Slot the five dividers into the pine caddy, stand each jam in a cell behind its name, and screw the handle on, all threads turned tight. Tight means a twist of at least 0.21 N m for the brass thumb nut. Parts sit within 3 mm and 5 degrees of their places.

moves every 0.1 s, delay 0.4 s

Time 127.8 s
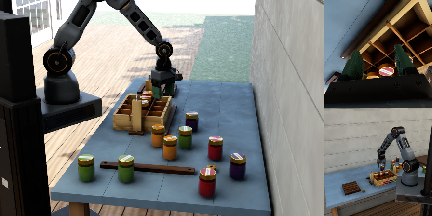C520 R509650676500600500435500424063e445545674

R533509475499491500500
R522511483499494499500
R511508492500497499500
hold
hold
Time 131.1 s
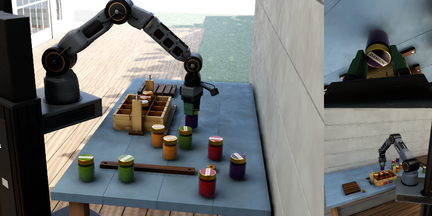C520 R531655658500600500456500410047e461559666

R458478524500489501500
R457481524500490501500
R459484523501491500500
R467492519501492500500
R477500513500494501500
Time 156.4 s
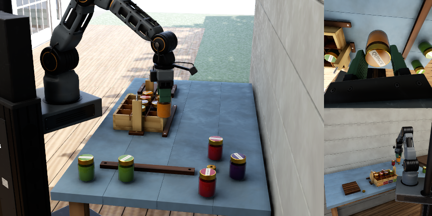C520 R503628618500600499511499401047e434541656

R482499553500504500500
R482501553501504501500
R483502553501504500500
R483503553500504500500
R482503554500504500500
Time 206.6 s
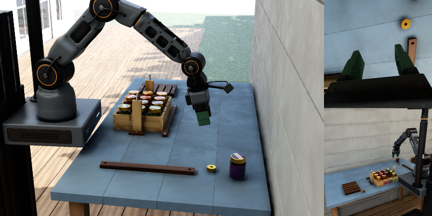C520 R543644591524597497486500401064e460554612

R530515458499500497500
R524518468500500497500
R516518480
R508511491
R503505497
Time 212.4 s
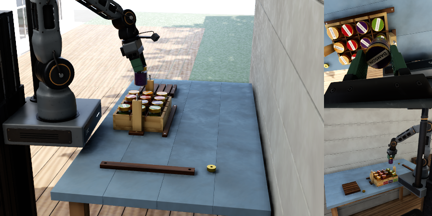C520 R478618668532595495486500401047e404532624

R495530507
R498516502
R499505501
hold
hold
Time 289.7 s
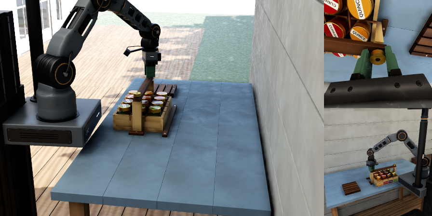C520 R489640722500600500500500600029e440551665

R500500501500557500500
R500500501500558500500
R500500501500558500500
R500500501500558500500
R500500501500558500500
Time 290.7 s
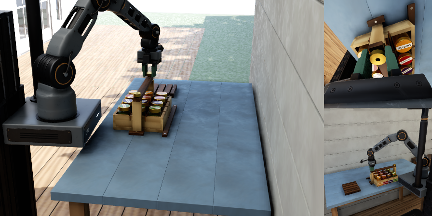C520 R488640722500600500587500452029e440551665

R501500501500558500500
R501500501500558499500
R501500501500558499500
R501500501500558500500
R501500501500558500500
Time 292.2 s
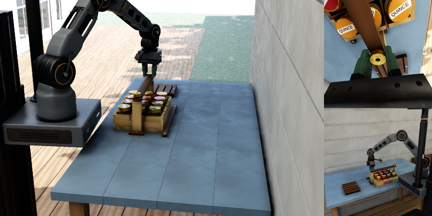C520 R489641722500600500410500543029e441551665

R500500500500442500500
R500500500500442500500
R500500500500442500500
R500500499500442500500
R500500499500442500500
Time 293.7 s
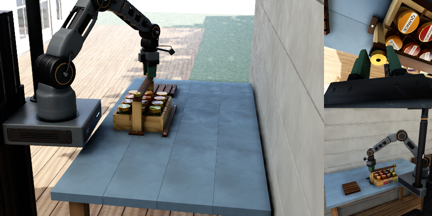C520 R489641722500600500560500420036e440551665

R500500499500442500500
R500500500500442500500
R500500500500443500500
R500500500500442500500
R500500500500442500500
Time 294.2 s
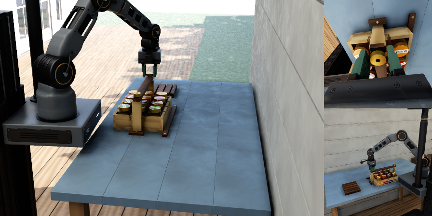C520 R489641722500600500599500512036e441551665

R500500500501442500500
R500500500501442500500
R500500500500442500500
R500499500500442500500
R500500500500446500500
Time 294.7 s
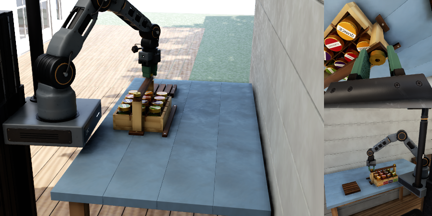C520 R489641722500600500540500592036e441551665

R500500499500465500500
hold
R500500500500498500500
R500499500500500500486
hold
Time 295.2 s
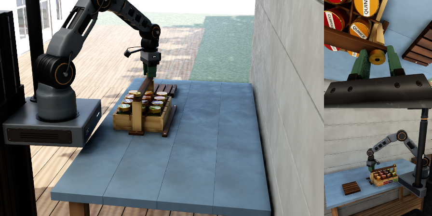C520 R489641722500600500445500583036e441551665

R500500500
hold
hold
hold
R500500500500500500493
hold
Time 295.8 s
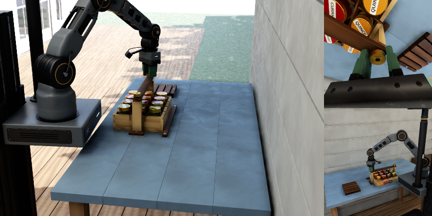C520 R489641722500600500441500581029e441551665

hold
R500500500500523500504
R500500500500546500500
R500500500500558500500
R500500501500558500500
R500500501500558500500
R500500501500557500500
R500500501500558500500
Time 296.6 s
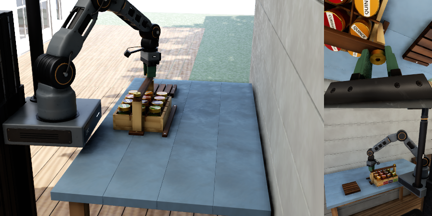C520 R489641722500600500478500598029e441551665

R500500501500558500500
R500500501500558500500
R500500501500558500500
R500500502500558500500
R501500502500558500500
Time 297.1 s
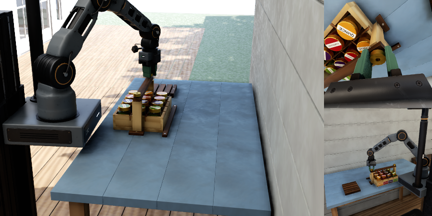C520 R489641722500600500574500568029e441551665

R501500502500558500500
R501500501500558500500
R500500501500557500500
R500500500500558500500
R500500500500558500500
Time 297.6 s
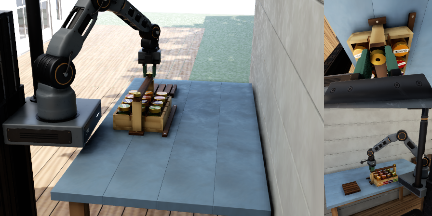C520 R489641722500600500596500471029e441551665

R500500500500558500500
R500500501500558500500
R500500501500558500500
R500500501500558500500
R500500501500557500504
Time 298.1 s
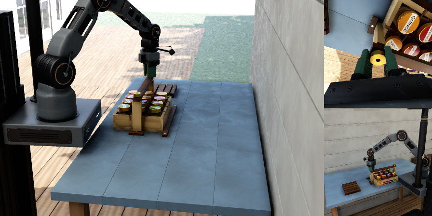C520 R489641722500600500523500403028e441551665

R500500501500558500500
R501500501500558500500
R501500501500558500500
R501500501500558500500
R501500501500558499500
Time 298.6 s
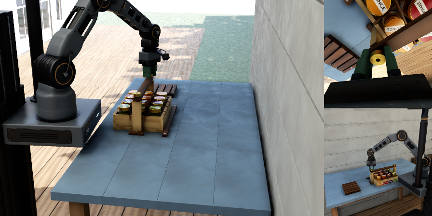C520 R489641722500600500428500430028e441551665

R501500501500555499510
R501500501500535500509
R501500501500512500500
R501500501500481500500
R500501500500457500500
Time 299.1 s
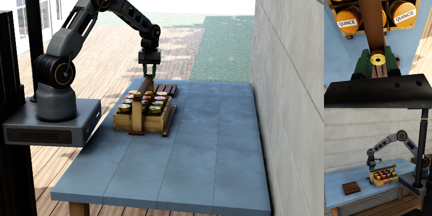C520 R489641722500600500404500527028e441551665

R499500500500446500500
R500500500500444500500
R500500500501444500500
R500500499501444500500
R500500499500444500500
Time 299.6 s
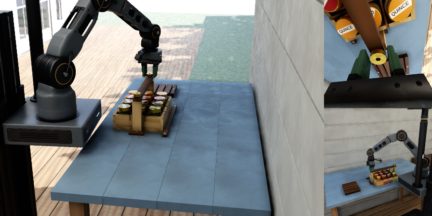C520 R489641722500600500400500509037e441551666

R500500500500443500500
R500500501500444500500
R500499500500444500500
R500500500500444500500
R500500500500444500500
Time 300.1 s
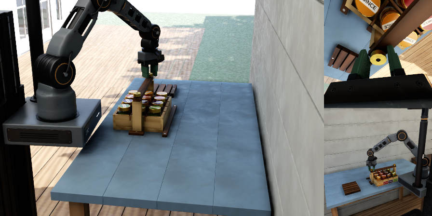C520 R489641722500600500439500420037e441551666

R500500500500444500500
R500500500500443500500
R500500500500444500500
R500500500500444500500
R500500499500444500500
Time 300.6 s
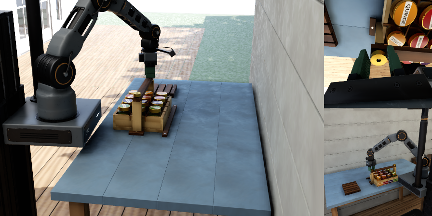C520 R489641722500600500535500406037e441551666

R500500499500444500500
R500500500500444500500
R500499500500448500500
R500500500500466500500
hold
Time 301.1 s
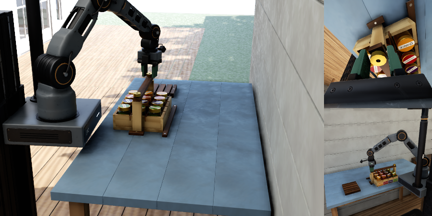C520 R489641722500600500598500480037e441551666

hold
R500500500500500500479
hold
hold
hold
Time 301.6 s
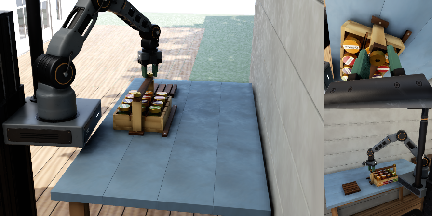C520 R489641722500600500592500539037e441551666

hold
hold
hold
hold
R501499500500521500500
R502499500500542500500
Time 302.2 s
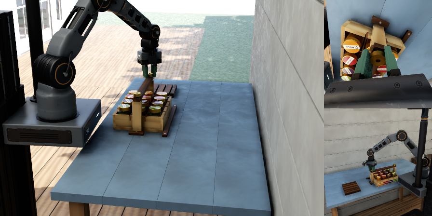C520 R488641722500600500592500540027e441551666

R502499500500552500500
R502499500500553500500
R502499500500553500500
R502499500500552500500
R502499500500553500500
R502499499500553500500
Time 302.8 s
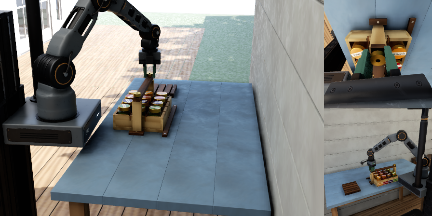C520 R489641722500600500599500484027e441551666

R502499499500553500500
R502499499500553500500
R502499499500552500500
R501499499500553500500
R501499499499553500500
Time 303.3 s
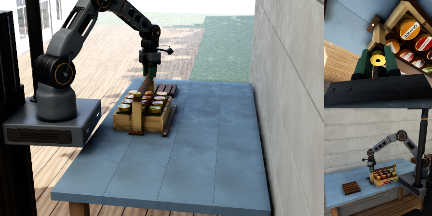C520 R489641722500600500545500411027e441551665

R501499499499553500500
R501499498500553500500
R500499499500554500500
R499499499500554500500
R499499500500550500500
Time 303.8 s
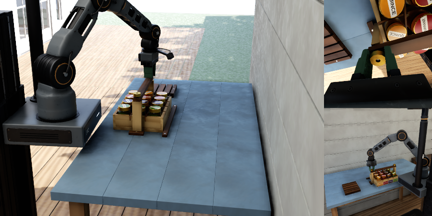C520 R489641722500600500455500411027e441551665

R500499500500532500500
R500500500500513500500
hold
hold
R500500500500500500517
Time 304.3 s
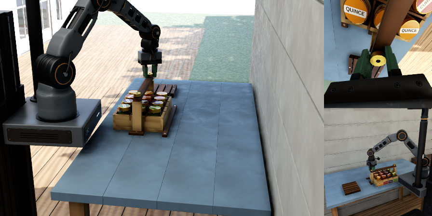C520 R489641721500600500402500479028e441551665

hold
hold
hold
hold
hold
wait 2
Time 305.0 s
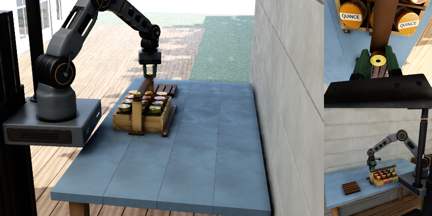C520 R489641721500600500401500484040e440551665

R500491500
R499481499500500500540
R495471493500500500540
R489467486500500500540
R482466479499500500540
R478467475499500500540
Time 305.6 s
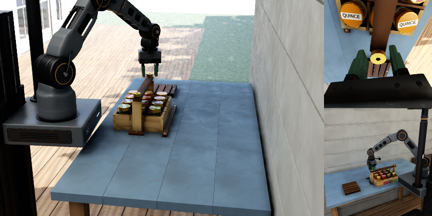C520 R488637721500600500401500484045e439549664

R477469473500500501537
R479472474
R483478479
R487485485
R493492492499500500500
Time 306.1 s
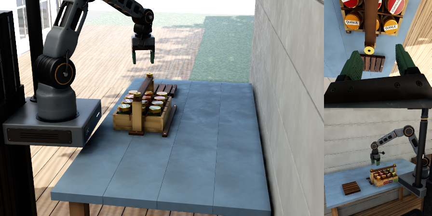C520 R479621711500600500401500484075e428539651

hold
hold
hold
hold
hold
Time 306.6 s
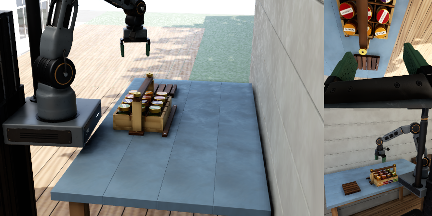C520 R474614704500600500401500484094e422535644

hold
hold
hold
hold
hold
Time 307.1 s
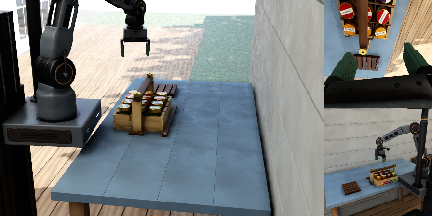C520 R474614704500600500401500484094e422535644

hold
hold
hold
hold
hold
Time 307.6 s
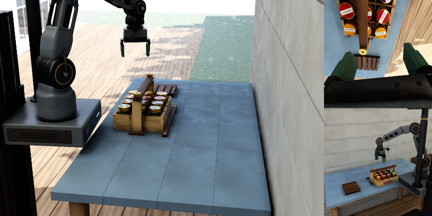C520 R474614704500600500401500484094e422535644

done
